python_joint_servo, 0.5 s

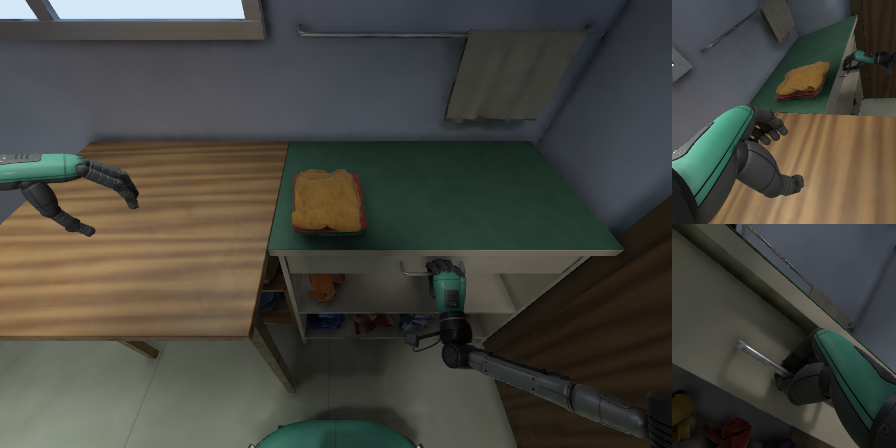R joints 29 40 -78 67 91 68 -28, 526 -251 669, 88 1 -47, 47 1 88, 0, tips 13 42 123, 18 49 123, 4 47 123, -12 50 119, -27 50 108. L joints 35 96 -36 99 141 -56 -59, 445 375 962, 0 -26 -97, -65 74 -20, 60, tips 15 -9 125, 21 -84 125, 4 -84 125, -13 -84 121, -28 -87 109. Torso joints 237. Base. Head 0 41. Camera 141 -1 1286, 66 0 -75, 0 -100 0
right.servo_j([0.503, 0.693, -1.370, 1.163, 1.585, 1.188, -0.489])
right.gripper.move(0.000)
right.move_thumb(0.013, 0.042, 0.123)
right.move_index(0.018, 0.049, 0.123)
right.move_middle(0.004, 0.047, 0.123)
right.move_ring(-0.012, 0.050, 0.119)
right.move_little(-0.027, 0.050, 0.108)
left.servo_j([0.605, 1.681, -0.627, 1.732, 2.460, -0.982, -1.033])
left.gripper.move(0.060)
left.move_thumb(0.015, -0.009, 0.125)
left.move_index(0.021, -0.084, 0.125)
left.move_middle(0.004, -0.084, 0.125)
left.move_ring(-0.013, -0.084, 0.121)
left.move_little(-0.028, -0.087, 0.109)
torso.move(0.237)
base.move(0.000, 0.000, 0.000)
head.move(-0.001, 0.720)

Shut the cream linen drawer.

right.servo_j([0.493, 0.699, -1.365, 1.173, 1.581, 1.193, -0.492])
right.move_thumb(0.019, 0.072, 0.107)
right.move_index(0.020, 0.036, 0.117)
right.move_middle(0.005, 0.042, 0.120)
left.servo_j([0.605, 1.685, -0.631, 1.732, 2.466, -0.981, -1.038])
left.move_thumb(0.015, -0.010, 0.125)
left.move_little(-0.028, -0.086, 0.109)
